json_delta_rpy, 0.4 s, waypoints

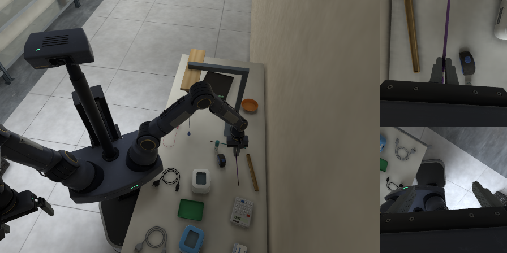R 371 -245 580, 0 0 -100, 0 -100 0, 110. L 213 631 143, 22 -2 -98, -44 -90 -8, 5. Base. Camera 778 74 1334, -56 27 -79, 41 91 2

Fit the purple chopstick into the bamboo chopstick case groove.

{"right": {"position": {"x": 0.1, "y": 0.3, "z": 0.0}, "rotation": {"roll": -0.1, "pitch": 0.0, "yaw": 0.0}}, "left": {"position": {"x": -23.2, "y": 69.1, "z": -74.5}, "rotation": {"roll": -0.3, "pitch": -1.9, "yaw": 5.5}, "grip": 0.00}}
